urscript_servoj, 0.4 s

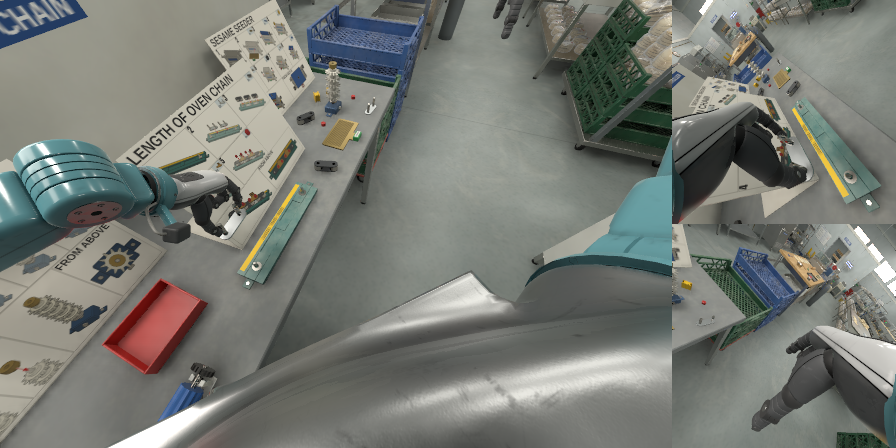R joints -47 119 62 55 84 -70 29, 561 -609 361, 0 0 -100, 81 -59 0, 72, tips 15 -12 123, 16 106 124, 6 44 74. L joints 80 41 -77 123 57 -69 41, 441 71 171, 0 0 -100, -75 67 0, 37, tips 15 -12 125, 15 -82 126, 6 -45 62. Torso joints 319. Base. Camera 127 -28 540, 49 -21 -85, -40 -92 0
servoj([-0.8189, 2.0755, 1.0820, 0.9682, 1.4693, -1.2286, 0.5000]) # right
rq_move(64) # right
set_thumb([0.015, -0.012, 0.123]) # right
set_index([0.016, 0.106, 0.124]) # right
set_middle([0.006, 0.044, 0.074]) # right
servoj([1.3927, 0.7206, -1.3509, 2.1526, 0.9914, -1.2080, 0.7155]) # left
rq_move(158) # left
set_thumb([0.015, -0.012, 0.125]) # left
set_index([0.015, -0.082, 0.126]) # left
set_middle([0.006, -0.045, 0.062]) # left
set_torso([0.319])
set_base([0.000, 0.000, 0.0000])

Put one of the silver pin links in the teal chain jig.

servoj([-0.8156, 2.0747, 1.0826, 0.9699, 1.4689, -1.2311, 0.5001]) # right
rq_move(65) # right
set_middle([0.006, 0.043, 0.075]) # right
servoj([1.2797, 0.5519, -1.4629, 1.9787, 0.8014, -1.0948, 0.7192]) # left
rq_move(198) # left
set_thumb([0.016, -0.025, 0.123]) # left
set_index([0.016, -0.069, 0.125]) # left
